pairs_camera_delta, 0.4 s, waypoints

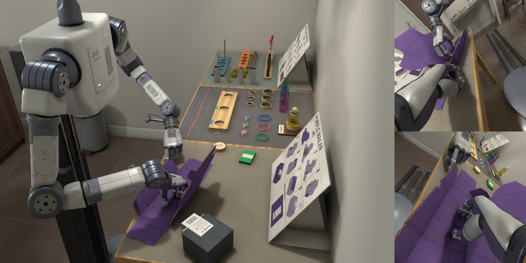R -94 245 1368, 4 85 53, 47 -48 74, 40, tips 15 19 124, 21 75 125, 4 74 125, -12 75 122, -27 77 109. L -112 127 1577, 5 94 34, -7 -34 94, 0, tips 33 -78 95, 29 -109 122, 5 -40 64, -10 -38 59, -22 -37 54. Base. Camera 1765, -3 -85 -53

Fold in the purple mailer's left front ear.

R: position x=+0 y=+1 z=+0 rotation rx=-0.1 ry=+0.0 rz=+0.0 grip=-1 thumb thumb_x=+0 thumb_y=+1 thumb_z=+0 index index_x=+0 index_y=+0 index_z=+0 middle middle_x=+0 middle_y=+0 middle_z=+0 ring ring_x=+0 ring_y=+0 ring_z=+0 little little_x=+0 little_y=-1 little_z=+0 | L: position x=+25 y=+2 z=-5 rotation rx=+0.0 ry=-0.1 rz=-0.2 thumb thumb_x=+0 thumb_y=+0 thumb_z=+0 index index_x=+0 index_y=+0 index_z=+0 ring ring_x=+0 ring_y=+1 ring_z=-1 little little_x=+0 little_y=+0 little_z=+0 | base forward=+0 left=+0 turn_left=+0.0
